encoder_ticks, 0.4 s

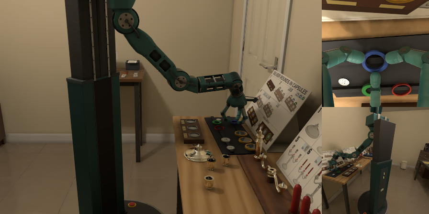R joints -47 36 58 31 -67 128, 410 432 22, 0 0 -100, 7 -100 0, 39, tips 0 -29 136, 24 14 136, -24 14 136. Torso joints 672. Base. Camera 968 -994 602, -55 77 -32, 81 58 0
1511,2455,2709,2396,1285,3503,39,0,-29,136,24,14,136,-24,14,136,672,0,0,2048

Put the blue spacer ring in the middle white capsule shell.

1522,2327,2995,2377,1142,3575,25,0,-26,135,21,12,134,-20,11,134,672,0,0,2048
